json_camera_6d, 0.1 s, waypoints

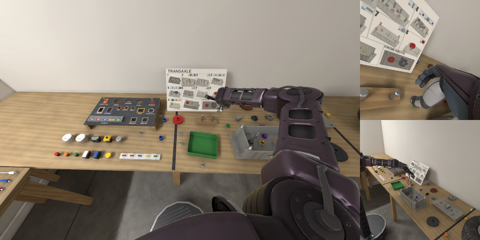R 247 -63 743, 0 65 76, 59 -62 52, 28, tips 12 19 105, 20 60 106, 5 60 105, -8 34 56, -18 33 50. Base. Head -20 50. Camera 671, 0 -64 -77
{"arm": {"position": [0.247, -0.063, 0.743], "rotation": [-0.807, -0.448, 0.384, 0.590, -0.618, 0.519], "gripper": 0.028, "thumb": [0.012, 0.019, 0.105], "index": [0.020, 0.060, 0.106], "middle": [0.005, 0.060, 0.105], "ring": [-0.008, 0.034, 0.056], "little": [-0.018, 0.033, 0.050]}, "base": [0.000, 0.000, 0.000], "head": [-0.349, 0.873]}

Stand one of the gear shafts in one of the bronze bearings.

{"arm": {"position": [0.226, -0.066, 0.753], "rotation": [-0.835, -0.424, 0.351, 0.550, -0.640, 0.536], "gripper": 0.027, "thumb": [0.012, 0.019, 0.105], "index": [0.020, 0.059, 0.106], "middle": [0.005, 0.059, 0.105], "ring": [-0.009, 0.034, 0.054], "little": [-0.017, 0.033, 0.050]}, "base": [0.000, 0.000, 0.000], "head": [-0.337, 0.875]}
